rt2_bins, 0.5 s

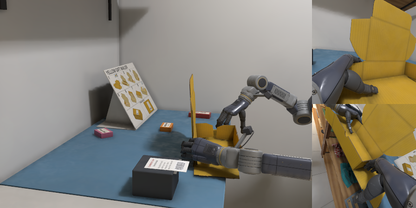R 530 -160 850, 5 4 -100, 81 59 7, 89, tips 15 -5 124, 21 98 125, 4 99 126, -13 100 122, -28 99 105. L 662 112 848, 32 -80 -51, -89 -6 -46, 64, tips 27 -2 126, 21 -74 125, 4 -87 125, -12 -85 122, -27 -87 109. Base. Camera 609 1221 1253, 18 -96 -21, -98 -18 1

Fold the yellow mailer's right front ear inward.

0 116 168 122 128 128 128 15 128 128 128 128 129 128 128 128 128 128 128 128 128 128 128 128 128 128 128 128 128 59 128 128 128 128 128 128 128 128 128 128 128 128 128 128 128 128 128 128
